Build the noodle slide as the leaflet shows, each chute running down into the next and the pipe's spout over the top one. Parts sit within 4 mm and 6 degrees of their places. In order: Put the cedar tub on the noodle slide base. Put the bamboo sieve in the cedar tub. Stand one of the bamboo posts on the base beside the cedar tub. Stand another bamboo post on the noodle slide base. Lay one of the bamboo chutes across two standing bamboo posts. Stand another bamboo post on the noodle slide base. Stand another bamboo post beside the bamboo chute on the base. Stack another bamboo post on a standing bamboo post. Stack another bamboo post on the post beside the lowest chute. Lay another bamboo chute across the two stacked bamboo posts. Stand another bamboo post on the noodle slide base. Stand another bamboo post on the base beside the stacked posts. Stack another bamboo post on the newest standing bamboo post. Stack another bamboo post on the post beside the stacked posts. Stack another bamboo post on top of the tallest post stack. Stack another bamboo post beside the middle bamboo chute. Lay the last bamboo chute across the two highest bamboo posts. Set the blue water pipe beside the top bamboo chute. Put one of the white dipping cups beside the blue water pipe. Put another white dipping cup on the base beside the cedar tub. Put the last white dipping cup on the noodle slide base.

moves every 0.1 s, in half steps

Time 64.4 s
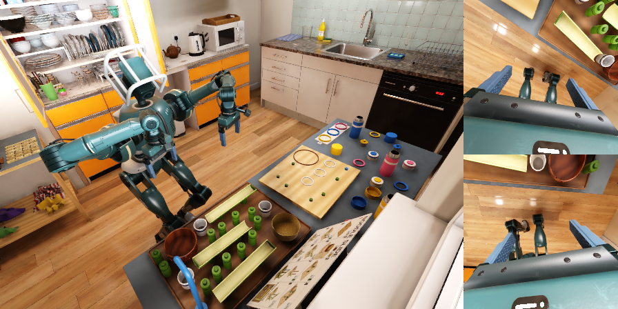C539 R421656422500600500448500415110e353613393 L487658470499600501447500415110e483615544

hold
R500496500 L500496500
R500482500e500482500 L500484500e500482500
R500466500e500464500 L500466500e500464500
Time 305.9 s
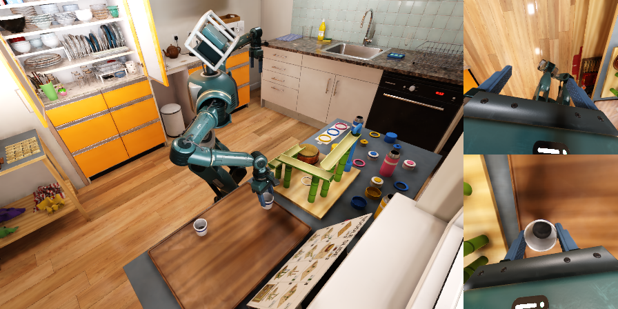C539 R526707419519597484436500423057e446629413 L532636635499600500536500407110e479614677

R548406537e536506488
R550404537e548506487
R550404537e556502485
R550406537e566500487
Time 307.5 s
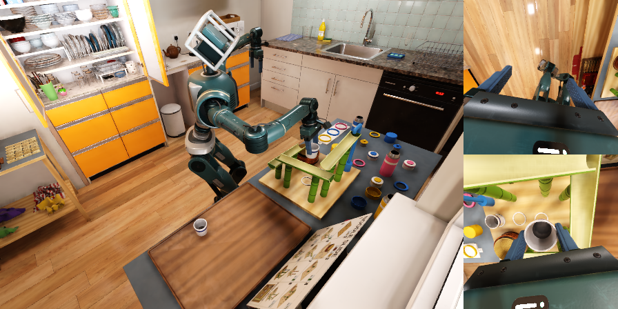C539 R583675460518597484436500424057e514626422 L532636635499600500536500407110e479614677

R558590541
R556592539
R558592539500500500500
R556590539
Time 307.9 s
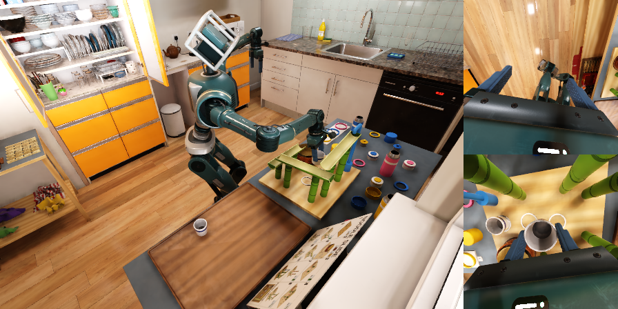C539 R593692468518597484436500423057e526633431 L532636635499600500536500407110e479614677

R554588537
R540576526
R526560514
R512534504
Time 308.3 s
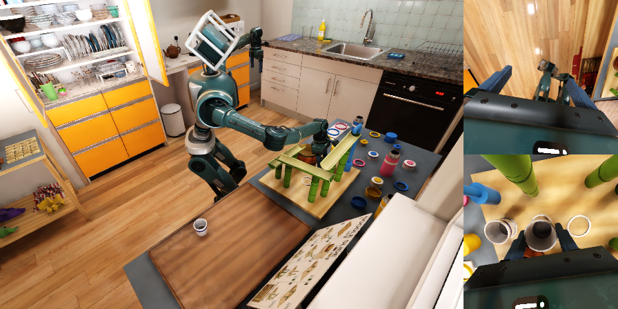C539 R603710475518597484436499423057e533640441 L532636635499600500536500407110e479614677

hold
hold
hold
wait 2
R498500498
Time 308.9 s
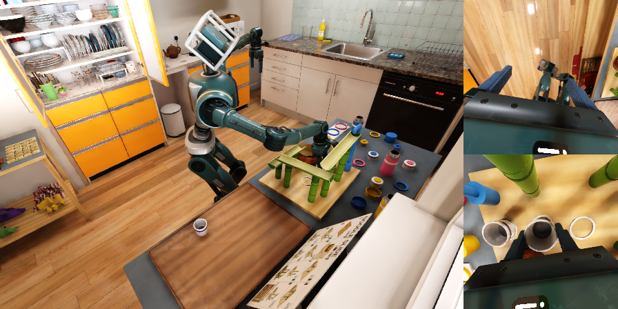C539 R604711475519597484436500423057e533641441 L532636635499600500536500407110e479614677

hold
hold
hold
R500516502
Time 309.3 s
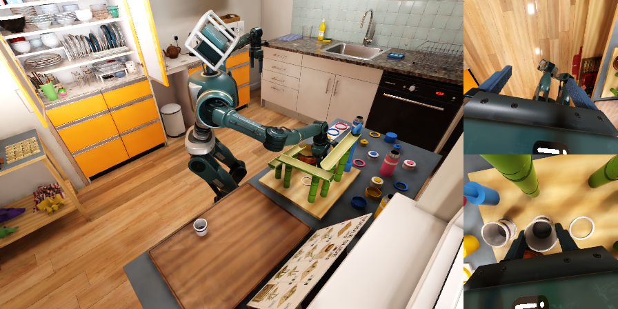C539 R604711475519597484436500423057e533641441 L532636635499600500536500407110e479614677

R500532502
R500532500
R502518500
R500512500
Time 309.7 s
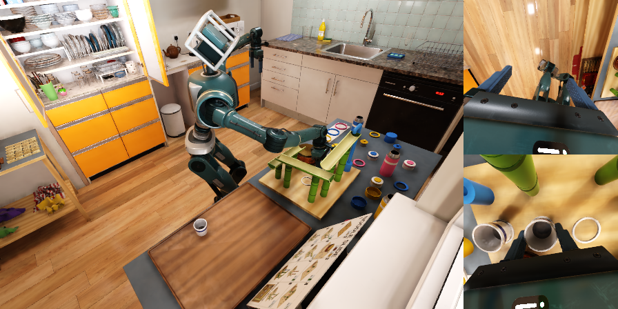C539 R604717475519597484436500423057e534643442 L532636635499600500536500407110e479614677

R500508500
R500504500
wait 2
R500502500500500500511
hold
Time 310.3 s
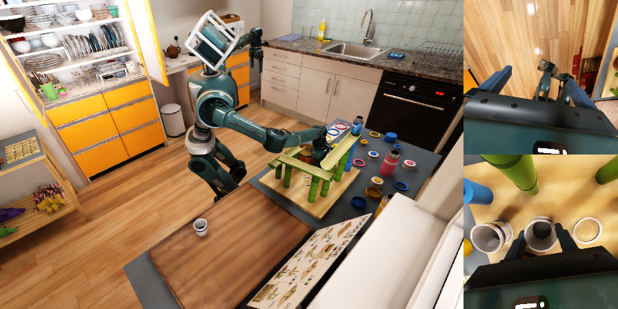C539 R603718475519597484436500423060e534644442 L532636635499600500536500407110e479614677

R500502500
hold
R500488500
R500466500
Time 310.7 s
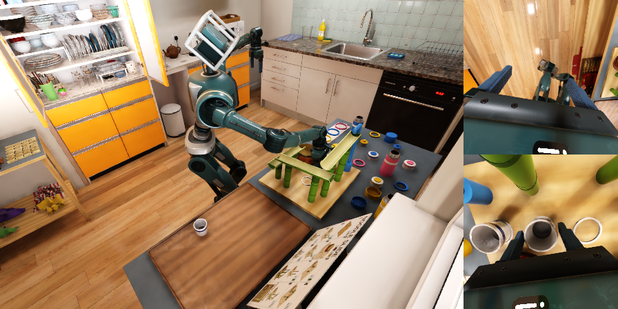C539 R603718475519597484436500423068e534644442 L532636635499600500536500407110e479614677

R496442498500502500500e496466486
R486426494500504500500
R470418484500512500500
R452418473500520500500
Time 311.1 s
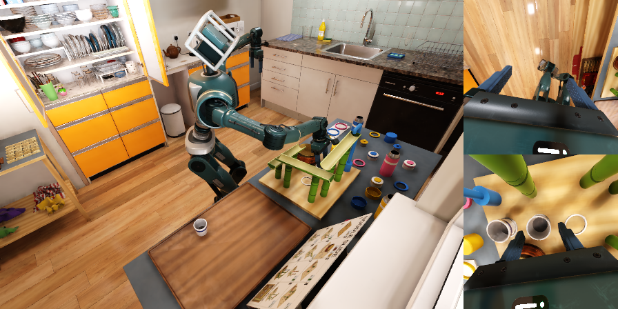C539 R601703474518597483433500426068e531636438 L532636635499600500536500407110e479614677

R438420465500526502500
R434420463500528502500
R432420461500528500500
R430422461500528500500
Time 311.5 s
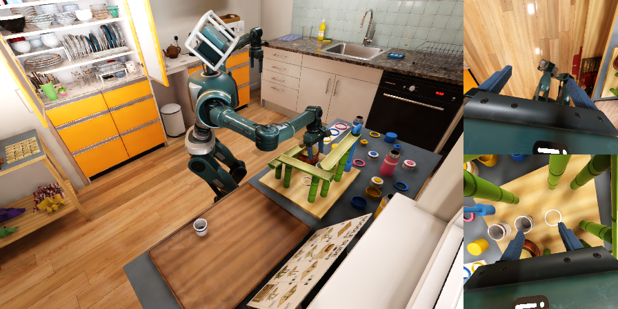C539 R588686466515597480420500440068e522630428 L532636635499600500536500407110e479614677

R426434459500530502500
R421454457500534502500
R417474455500536502500
R411488451500538502500
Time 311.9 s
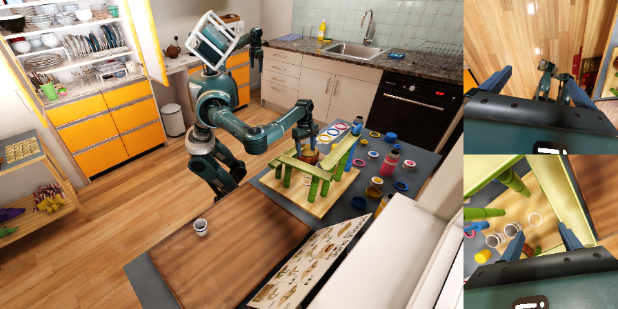C539 R571675457510597478408500460068e510627419 L532636635499600500536500407110e479614677

R409498451500538502500
R409500451500538500500
R411500451500538500500
R411500451500538502500
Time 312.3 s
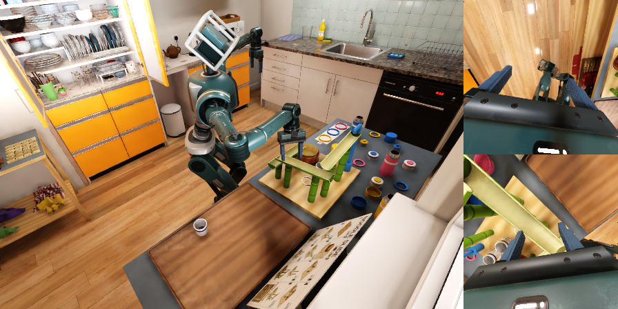C539 R552675447504597476401501487068e492628412 L532636635499600500536500407110e479614677

R415512455500536502500
R422530459500532502500
R430552463500530502500
R434568465500528500500
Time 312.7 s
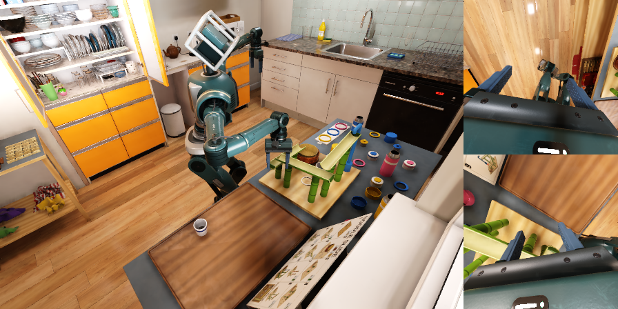C539 R538679439498597476400500508068e475629409 L532636635499600500536500407110e479614677

R434578465500528500500
R434580465500526500500e432502503
R436578465500526500500e438500505
R436578467500526500500e446498507
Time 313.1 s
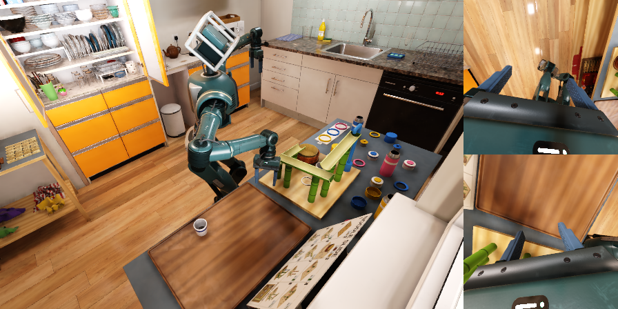C539 R522697431493597477405500530068e460629410 L532636635499600500536500407110e479614677

R444568471500524500500
R456556477500520500500
R472536486500512500500
R488516492
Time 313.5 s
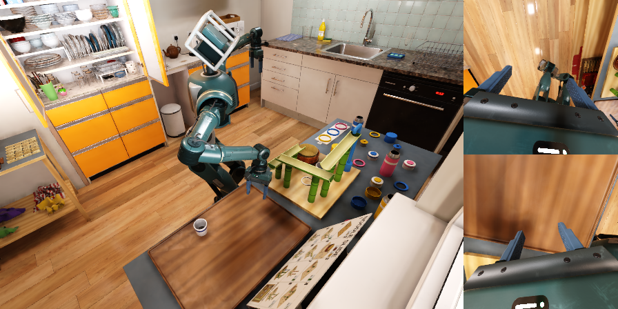C539 R513708426490597478410500543068e454627411 L532636635499600500536500407110e479614677

hold
hold
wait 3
R502500502
hold
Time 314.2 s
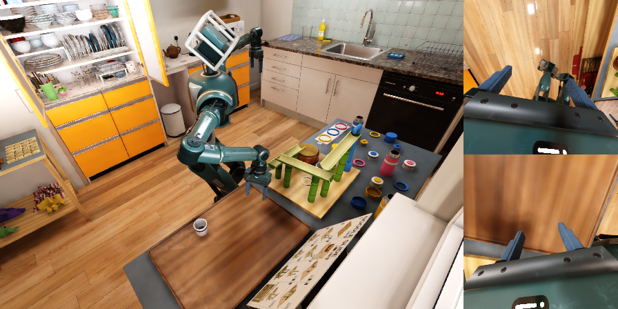C539 R512709425489597478410500543068e453627411 L532636635499600500536500407110e479614677

hold
hold
R500496500 L500496500
R500484500e498486500 L500484500e500484500
R500468500e498468500 L500468500e500466500
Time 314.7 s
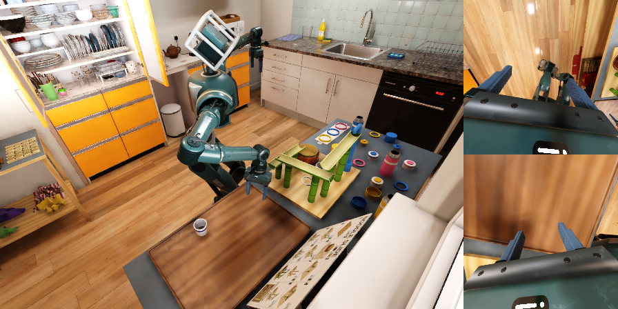C539 R512708426490597478410500543068e453627411 L532634635499600500536500407110e479613677

R498454500e498454500 L500452500e500454500
R500446500e494454502 L500446500e502452498
R500452500e496462502 L500454500e502458498
R500462500e498466500 L500462500e500464500
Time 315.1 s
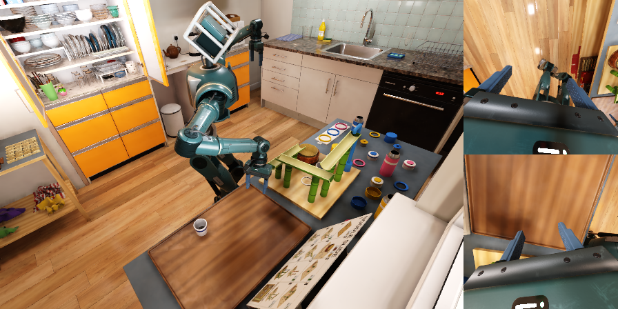C539 R512699426490597478410500543068e453618411 L532625635499600500536500407110e479603676

R500466500e500466500 L500468500e500466502
R500462500e500460500 L500462500e500460500
R500462500e502458500 L500462500e500460500
R500474500e506460498 L500472500e498466502
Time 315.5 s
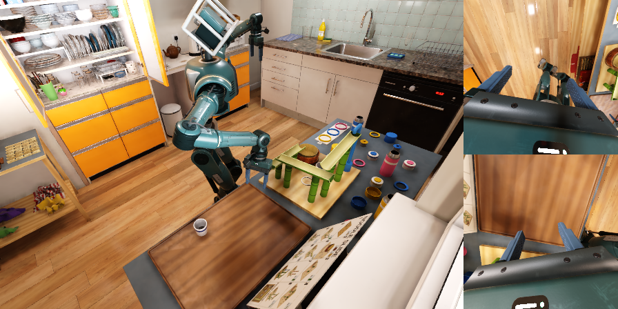C539 R512690426489597478410500543068e453610411 L532616635499600500536500407110e479595676

R500488500e508476500 L500488500
R500498500
hold
hold
